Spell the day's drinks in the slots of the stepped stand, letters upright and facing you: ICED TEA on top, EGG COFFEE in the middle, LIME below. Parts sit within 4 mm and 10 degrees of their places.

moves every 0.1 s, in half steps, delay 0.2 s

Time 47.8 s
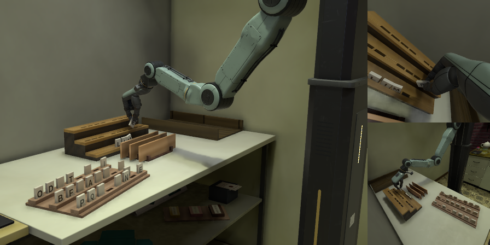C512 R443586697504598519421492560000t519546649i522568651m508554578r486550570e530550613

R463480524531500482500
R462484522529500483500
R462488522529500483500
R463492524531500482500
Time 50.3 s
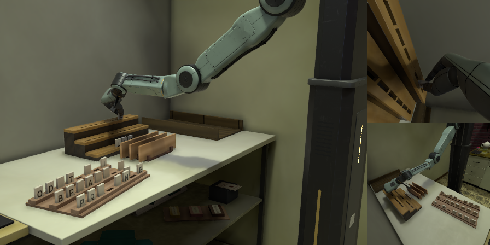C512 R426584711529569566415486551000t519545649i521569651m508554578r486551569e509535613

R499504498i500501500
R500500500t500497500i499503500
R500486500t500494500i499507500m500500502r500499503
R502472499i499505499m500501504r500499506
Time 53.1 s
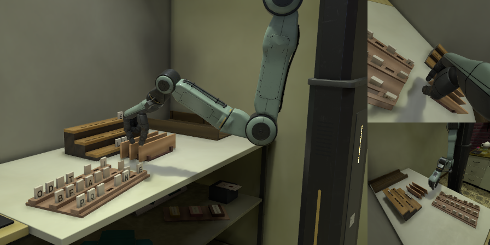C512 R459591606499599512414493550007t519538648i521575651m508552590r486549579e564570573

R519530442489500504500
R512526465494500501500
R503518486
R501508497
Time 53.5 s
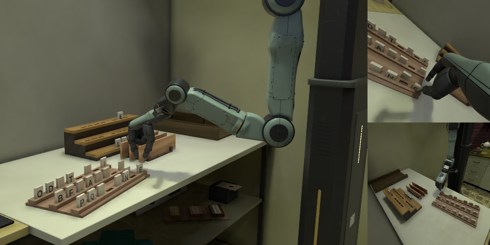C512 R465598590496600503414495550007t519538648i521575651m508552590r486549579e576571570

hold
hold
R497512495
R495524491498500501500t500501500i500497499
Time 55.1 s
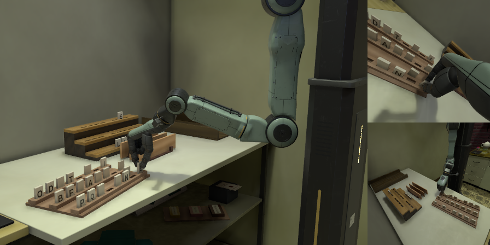C512 R464605588495600502414495550000t519543648i522566650m508551586r486549576e578571570

R493448546500502500500m500500496r500501497
R487450573
R486458590499504498500m500500497r500501497
R484468595502504499500
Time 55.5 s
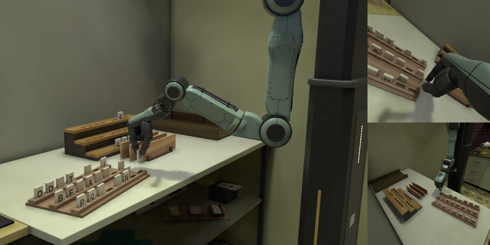C512 R463594595495600502414494551000t519543649i522566651m508552582r486549572e574571571

R484476598502504499500m500501498r500501498
R483478601502504499500
R483482601500504500500
R485486600501506502500
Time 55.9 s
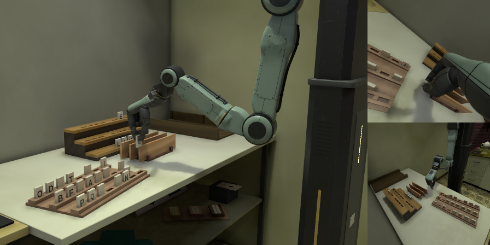C512 R459587617496600502415495553000t519543649i522566651m508552579r486550569e563570575

R484488602503506501500
R484490602503504501500
R483492601503504501500
R483496601503506501500
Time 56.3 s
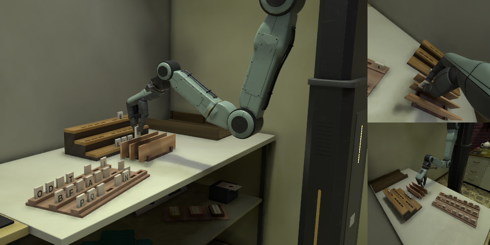C512 R455584639496600502417495556000t519543649i522566651m508553579r486551569e552567583

R483498601
R486500601501504502500
R484502602501504502500
R483506601503504501500
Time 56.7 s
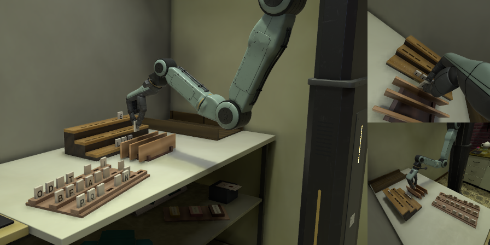C512 R452584662496600503419495558000t519543649i522566651m508553579r486551569e543563595

R484512591503504501500
R486518578501504502500
R489526553
R496534528503502501500
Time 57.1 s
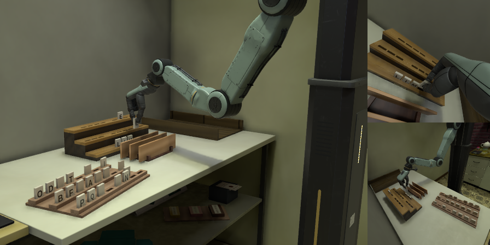C512 R449586683496600503420495560000t519543649i522566651m508553579r486551569e536556608

R499546510
R498552501
R499546498
R499532498
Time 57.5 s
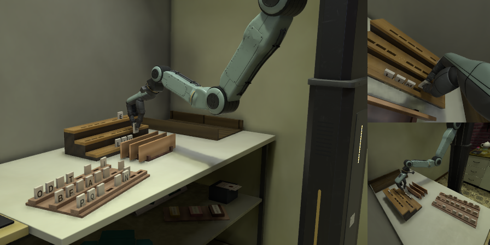C512 R448594690496600503421495561000t519543649i522566651m508553579r486551569e535553612

R499516498
R501504497
hold
R500500500
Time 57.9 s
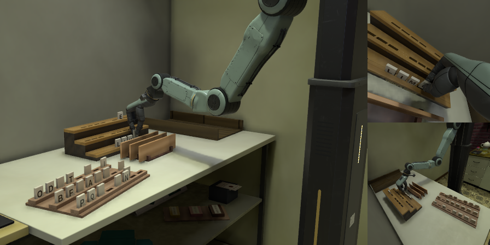C512 R447600689496600503421494561000t519543649i522566651m508553579r486551569e536554611

hold
R498504501500502500500
R497506499
R497512499
R500514500
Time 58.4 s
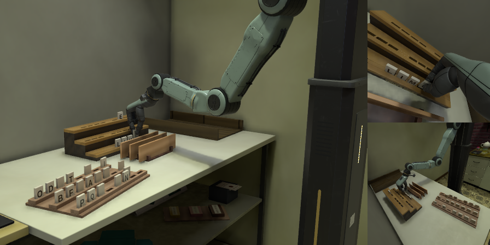C512 R447600689496600504422494562000t519543649i522566651m508553579r486551569e536554611

R500510500
hold
hold
hold
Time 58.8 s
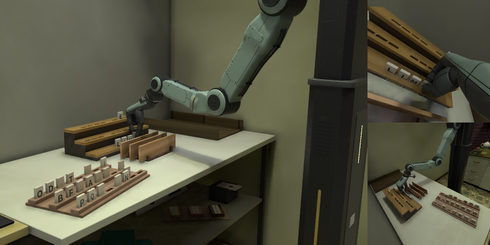C512 R447603689496600504422494562000t519543649i522566651m508553579r486551569e536554611

R500504500t501503499i501496498
R500508500t500501500i500499500
R500508500t500499500i500501500
R502506499
R502504499t500499500i500500499
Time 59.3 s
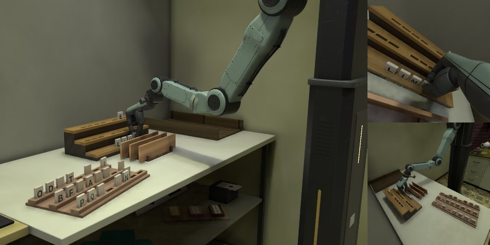C512 R447604689495600504422494562000t519543649i522566651m508553579r486551569e536554611

R500500500t500499500i499504500
R500486500t501496500i499510500m500500501r500500501
R499470498t501493499i498518499m500499505r500498505
R496464489t500495499i498515499m500500507r500498507
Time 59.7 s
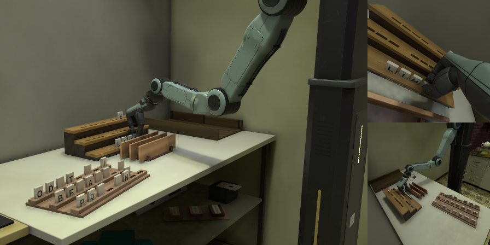C512 R447604689495600504422494562000t519540649i522564651m508553579r486551569e536554610

R492468475t500498500i500504499m500500507r500498507
R485476451499498498500t500502500i500497500m499500506r500500505
R478480427m499500503r500500503
R472484410500498500500t500503500i500497500m500500502r500500502
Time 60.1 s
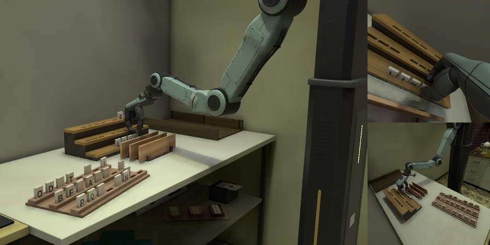C512 R446598687495600504422494562013t519534648i520580650m508552585r486549576e536555609

R470488402500496500500m500500501
R468492398i500499500r500500501
R468494398497496499500
R469494400498494501500
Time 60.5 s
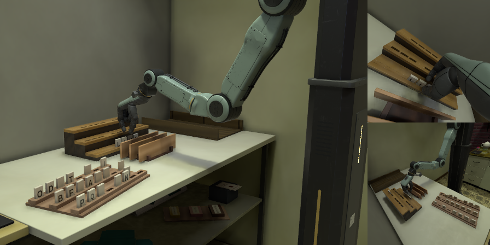C512 R441594668496600504420494560007t520537649i521575650m508552589r486548579e536559600

R469494400500494500500
R468496398
R470498399497496499500
R470498399497494499500
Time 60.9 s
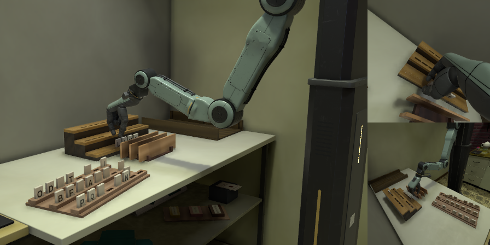C512 R433593646495600504418494558007t520538649i521575650m508552589r486549580e536561591

R469498400
R469498400500496500500
R468500398500496500500
R468500398498496501500
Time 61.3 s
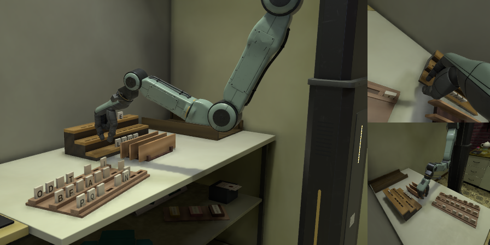C512 R427592623496600503417495555007t520538649i521575650m508552589r486549580e535562583

R468500398498494501500
R469502400
R469502400500496500500
R469502400500496500500
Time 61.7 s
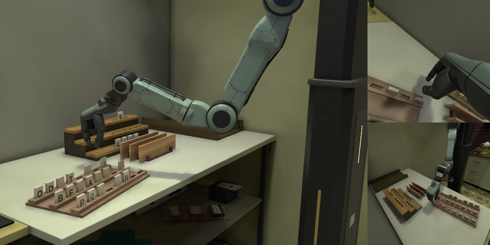C512 R420592600495600503415494552007t520538649i521575650m508552589r486549580e532562576

R470504399499496498500
R470504399497494499500
R469504400498494501500
R469504400
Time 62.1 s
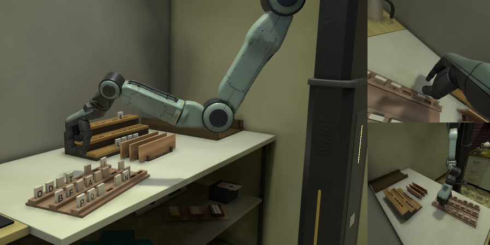C512 R413593578496600503414495550007t520538649i521575650m508552589r486549580e527559569

R469506400500496500500
R470510399
R469512400498496501500
R471514408498496501500
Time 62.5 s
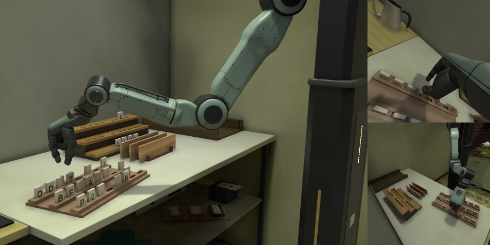C512 R406594556496600503412495547007t520538649i521575650m508552589r486549580e520554560

R475514419498496501500
R482516443
R491518468
R496512486
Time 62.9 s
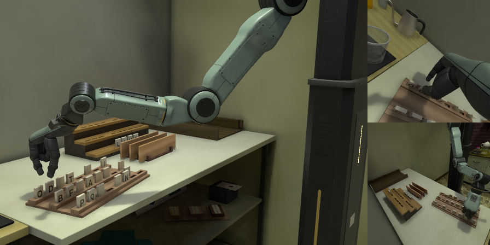C512 R399598533496600502411495545007t520538649i521575650m508552589r486549580e511546549

hold
hold
hold
R499512498500498500500
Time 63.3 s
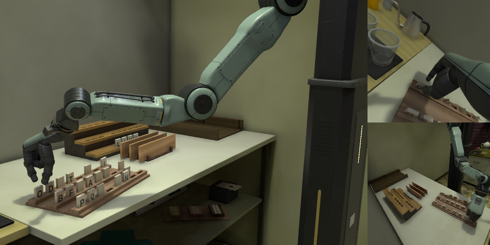C512 R398600530496600502411495545007t520538649i521575650m508552589r486549580e511546548

R497522495t500501500i500498500
R496526493t500504500i501495500
R497524495501500502500i501494500
R501518497t500504500i501494500
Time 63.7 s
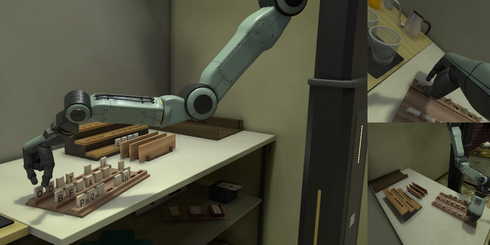C512 R398602530496600502410495544006t520538649i521575650m508552589r486549580e510545548

R500510500t500504500i501494500
R501506502t500504500i501494500
Rt499500500i500496500
Rt500503499i500495498m500500499r500500499
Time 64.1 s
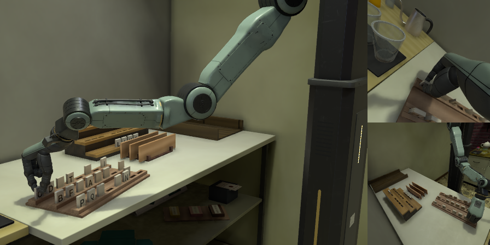C512 R397606529495600502410494544000t520542649i522568651m508552589r486549580e510545548

R500498500t501506498i501493497m500500496r500500496
R500488500i501495497
R500472500t501509498i501493498m500500496r500500496
R500456500m500500496r500500497
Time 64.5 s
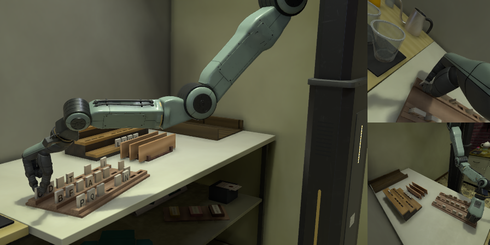C512 R397606529495600502410494544000t520542649i522566650m508552588r486549578e510545548

R501446502i501492498m500500496r500500497
R502452508t501507498m500500496r500501497
R505464520
R509472546499502498500m500501497r500501497
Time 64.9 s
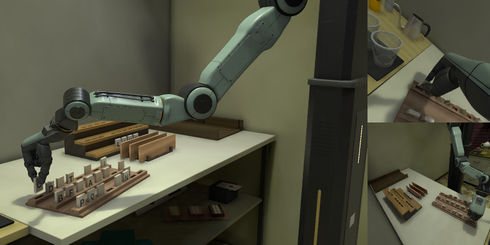C512 R397598529495600502410494544000t520544649i522566651m508552582r487549574e510545548

R514476571
R518480589500502500500
R520484600502504499500r500501499
R520486604502504499500
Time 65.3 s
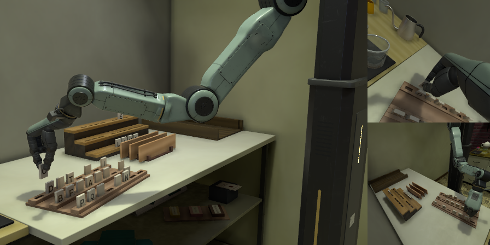C512 R399591539495600502411495545000t520544649i522566651m508553579r486550570e513548552

R522488603500504500500
R522490603500504500500
R521492606500504500500
R521492606502506499500
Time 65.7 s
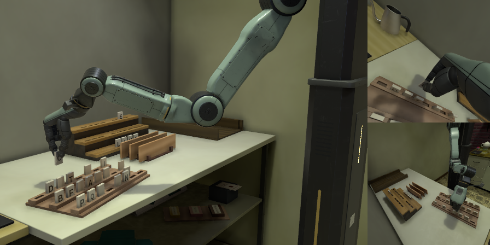C512 R404587561495600502412494547000t520544649i522566651m508553578r486551569e518554562

R522494603502506499500
R519494603500504500500
R521496606500504500500
R523496605502504499500
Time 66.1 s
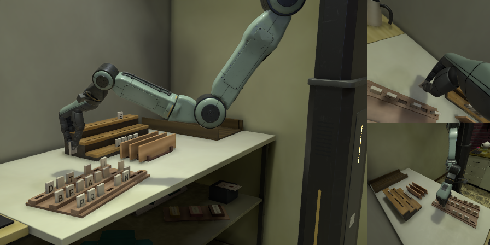C512 R409586585495600502414495550000t520544649i522566651m508553578r486551569e522556571

R522496603502504499500
R520496604502504499500
R520496604501506502500
R520498604
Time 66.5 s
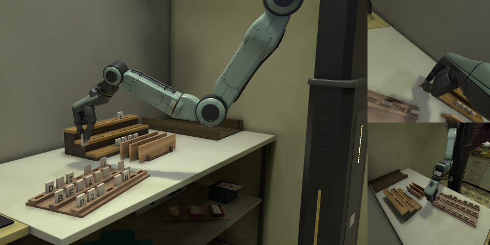C512 R413585608496600503415495552000t520544649i522566651m508553578r486551569e524557580

R523500605502504499500
R523500605502504499500
R520500604500504500500
R521500606500506500500
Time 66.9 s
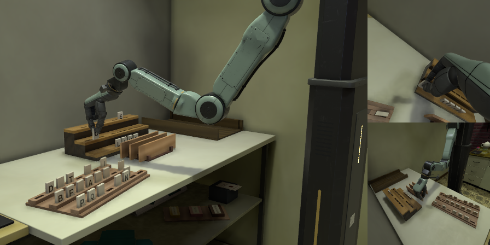C512 R418585631496600503417495555000t520544649i522566651m508553578r486551569e525556589

R523500605
R522502603501504502500
R522504603501504502500
R522508603503504501500
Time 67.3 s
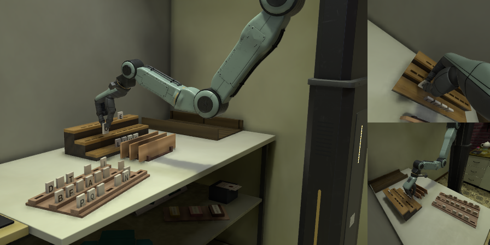C512 R423585655496600503418495558000t520544649i522566651m508553578r486551569e524553599

R520508600502504499500
R517510588500504500500
R514512571
R510516545
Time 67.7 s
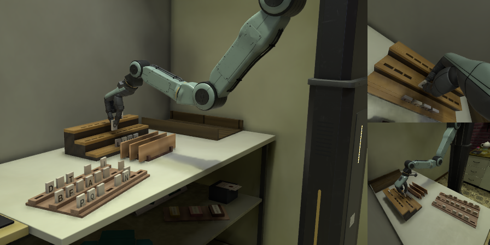C512 R427586678496600503420495560000t520544649i522566651m508553578r486551569e523548610

R505514525
R503510510
hold
R500500500
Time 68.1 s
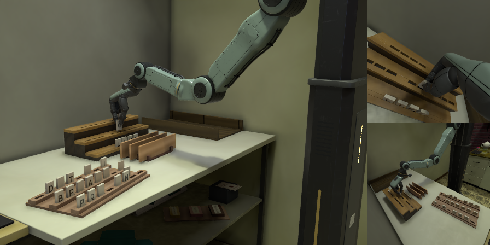C512 R430590689496600503421495561000t520544649i522566651m508553578r486551569e523544616

hold
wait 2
R499500498500502500500
R497498499
hold
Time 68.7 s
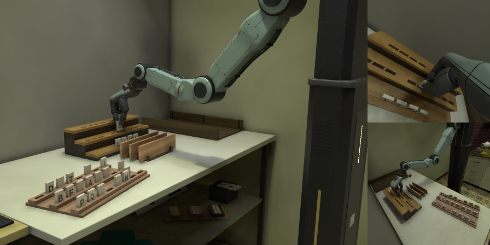C512 R430590689496600503421495561000t520544649i522566651m508553578r486551569e523544616

R500500500
hold
hold
R499502503499498498500
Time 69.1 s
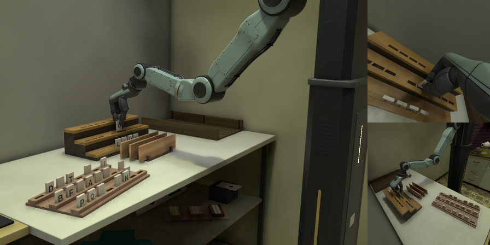C512 R429590689496600503421495562000t520544649i522566651m508553578r486551569e523544616

R499508503498498497500
R499512503
R500514500
hold
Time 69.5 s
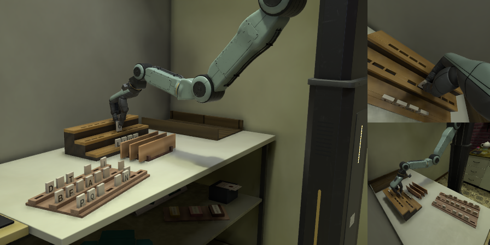C512 R429591690497600502421496561000t520544649i522566651m508553578r486551569e522543617

R501504497
hold
hold
hold
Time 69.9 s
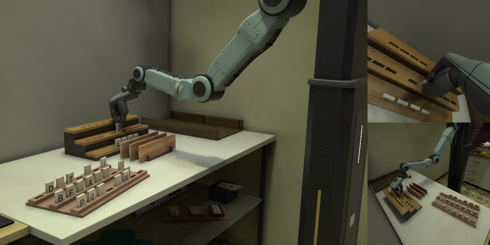C512 R429593689497600502421496561000t520544649i522566651m508553578r486551569e522543617

R500504500t501505499i501494498
R500508500t500502499i500498499
R500508500t500499500i500501500
R501504502
R500504500t500499500i500501500
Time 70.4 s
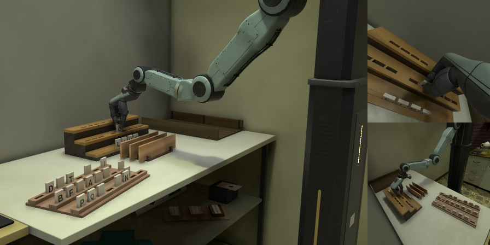C512 R429594689497600502421496561000t519543649i522567651m508553578r486551569e522544617

R500500500t500499500i500501500
R500484500t500497500i499503500
R499468498t500494500i499508500m500500502r500499503
R500466488m500498505r500499506
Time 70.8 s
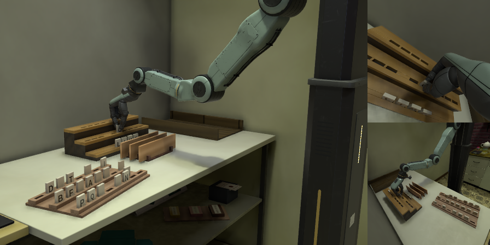C512 R430594689497600502421497561000t519542649i522568651m508553578r486551569e522544617

R500472472t500498500i499505500m500498506r500499507
R498480445m500498505r500499506
R494484420499498498500m500499504r500499504
R493492402499496498500i500499500m500500503r500499503
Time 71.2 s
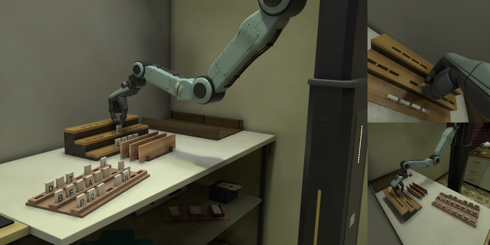C512 R429587685497600502421496561008t519537649i521575651m508551584r487549576e522545615

R492494396500496500500
R491498391500496500500i500499499m500501502
R494500392500496500500m500501502
R494502392497496499500
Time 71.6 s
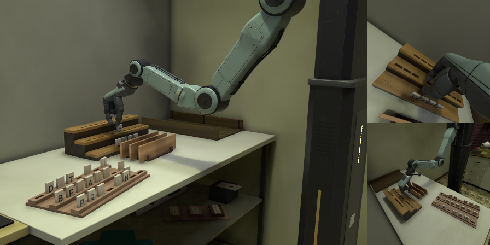C512 R428585664497600503420496559007t519537649i521575651m508551587r487548579e525552604

R492504393497496499500m500501502
R492504393499496498500m500501501
R493504390500494500500
R492506393
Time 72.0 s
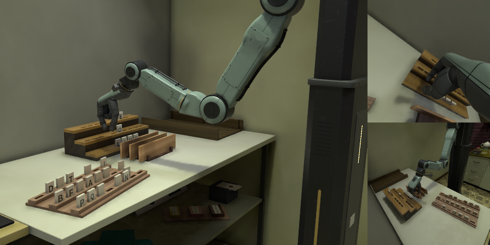C512 R426586640497600502418496557007t519537649i521575650m508552589r487548579e529558592

R492506393499496498500
R492506393497496499500
R493508395498496501500
R493508395500496500500
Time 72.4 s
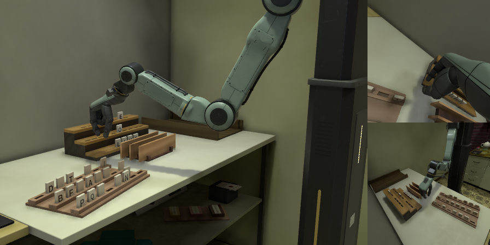C512 R425587616497600503416496554007t519537649i521575650m508553590r487548579e532561583

R492508393500496500500
R494510392498496501500
R495510394497496499500
R493510395499494498500
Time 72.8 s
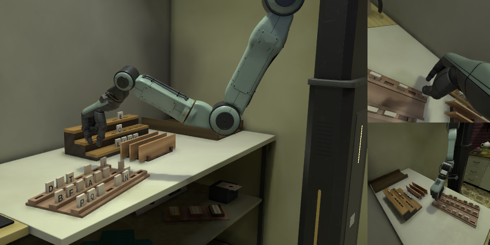C512 R423589589496600503415495552007t519537649i521575650m508553590r487548579e535563572

R492510396
R492514393500496500500
R494514392498496501500
R495516394498496501500
